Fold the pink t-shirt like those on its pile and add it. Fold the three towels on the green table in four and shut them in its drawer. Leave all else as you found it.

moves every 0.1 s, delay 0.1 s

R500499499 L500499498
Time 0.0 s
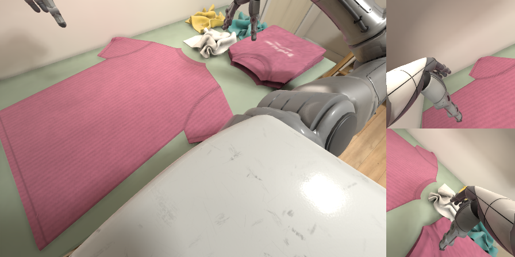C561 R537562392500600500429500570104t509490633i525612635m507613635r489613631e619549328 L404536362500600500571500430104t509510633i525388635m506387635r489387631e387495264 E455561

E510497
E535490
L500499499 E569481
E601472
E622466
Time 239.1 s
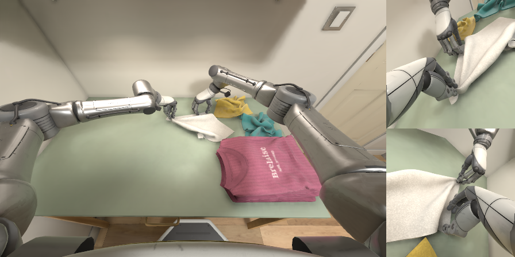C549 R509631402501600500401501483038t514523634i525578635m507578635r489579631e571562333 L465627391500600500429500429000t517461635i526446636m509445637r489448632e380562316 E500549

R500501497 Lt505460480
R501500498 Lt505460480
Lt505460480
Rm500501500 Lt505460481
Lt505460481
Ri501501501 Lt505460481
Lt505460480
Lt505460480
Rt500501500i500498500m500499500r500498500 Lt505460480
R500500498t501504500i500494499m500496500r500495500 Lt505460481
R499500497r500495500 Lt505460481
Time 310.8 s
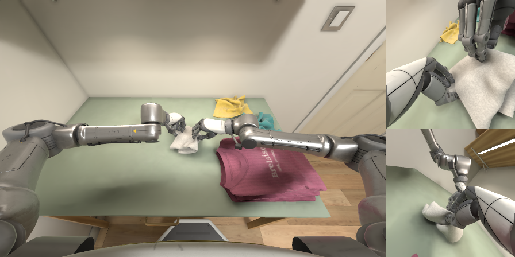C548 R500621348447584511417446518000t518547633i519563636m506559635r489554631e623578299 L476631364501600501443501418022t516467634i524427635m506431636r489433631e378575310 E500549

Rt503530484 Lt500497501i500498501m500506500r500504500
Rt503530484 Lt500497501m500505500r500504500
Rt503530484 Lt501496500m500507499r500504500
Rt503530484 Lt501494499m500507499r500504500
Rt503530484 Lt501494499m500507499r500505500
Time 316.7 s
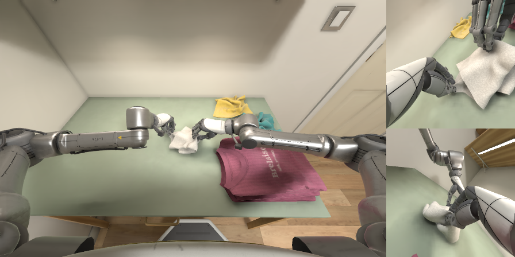C548 R500621348447584511418446518000t518547633i519563636m506559635r489554631e623578299 L462627360503600505456505410000t518451634i524433634m507438636r489441631e368575299 E500549

Rt503530484 L477498491501492500500t504467482e487495486
Rt503530484 L477498491501492500500t504467482
Rt503530484 L478498492501492500500t504467482
Rt503530484 L480499492501493500500t504467482
Rt503530484 L483499493500494500500t504467482
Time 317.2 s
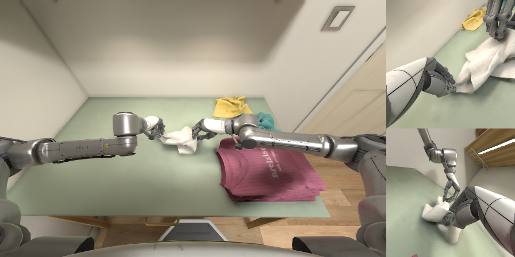C548 R500621348448584511417446518000t518547633i519563636m506559635r489554631e623578299 L451626356502600507469507405000t518451634i524433634m507438636r489441631e360574291 E500549

Rt503530484 L487499495500495500500t504467482
Rt503530484 L491499496t504467482
Rt503530484 Lt504467482
Rt503530484 L499499499t504467482
Rt503530484 Lt504467482
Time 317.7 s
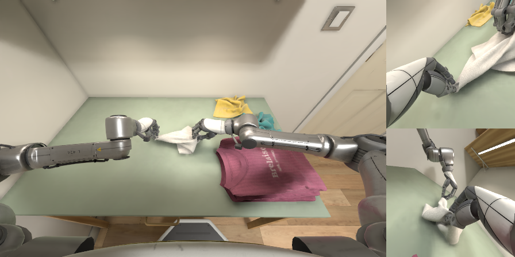C548 R500621349448584511417446518000t518547633i519563636m506559635r489554631e623578299 L447626354502600507474507404000t518451634i525433634m507438636r489441631e358573288 E500549

Rt503530484 Lt504467482
Rt503530484 L500499499500499500500t504467482
Rt503530484 Lt504467482
Rt503528485 Lt504467482
Rt501516492i503485494m500498497r500506501 Lt504467482
R500500499t498494499i504501498m500508500r500511500 Lt504467482
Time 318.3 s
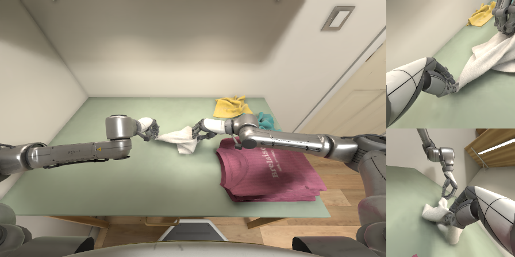C548 R500621348448584511417446518000t518547633i519563636m506559635r489555631e623578299 L446626354502600507474507404000t518451634i525433634m507438636r489441631e358573288 E500549

R500501499500500499500t496479501i504512500m500513500r500523501 Lt504467482
Rt496476502i503514500m500516501r500517500 Lt504467482
R499501499500500499500t497480502i503514500m500512500r500510500 Lt504467482
R499501499500500498500t499493501i501505500m500506500r500503499 Lt504467482
R499502499t500499500i501500500 Lt504467482
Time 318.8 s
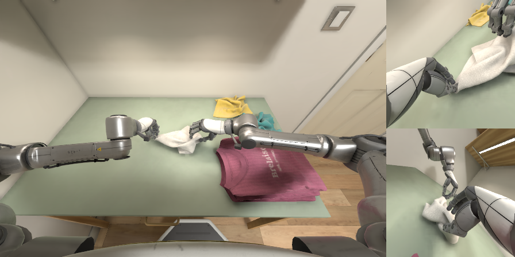C548 R500622349449586511416448518039t514522634i525579635m506577635r489576632e623578299 L446626354502600507474507404000t518451634i525433634m507438636r489441631e358573288 E500549

R499502499500500498500t500502500i500498500 Lt504467482
Lt504467482
R499500498499500499500 Lt504467482
Lt504467482
R500500499500500499500 Lt504467482
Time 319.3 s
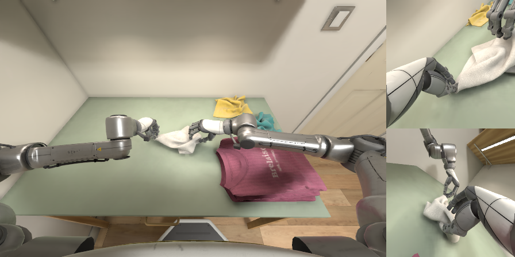C548 R499623348451587510415450518036t514524634i525577635m506577635r489577631e622579299 L446626354502600507474507404000t518451634i525433634m507438636r489441631e358573288 E500549

R500500499 Lt504467482
Lt504467482
Lt504467482
Lt504467482
R500497499 Lt504467482
R500490500500499499500 Lt504467482
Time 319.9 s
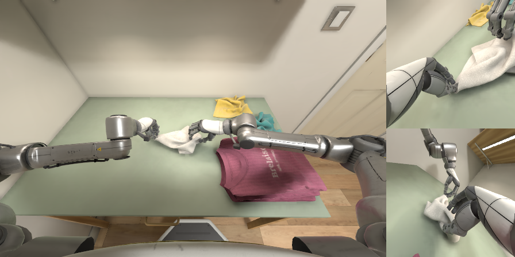C548 R499623348452587510415451518036t514524634i525577635m506577635r489577631e622579299 L446626354502600507474507404000t518451634i525433634m507438636r489441631e358573288 E500549

R499482501500497498500 Lt504467482
R498477502499496496500 Lt504467482
R497477505499495494500 Lt504467482
R495485511499492492500 Lt504467482
R492493517499490491500 Lt504467482
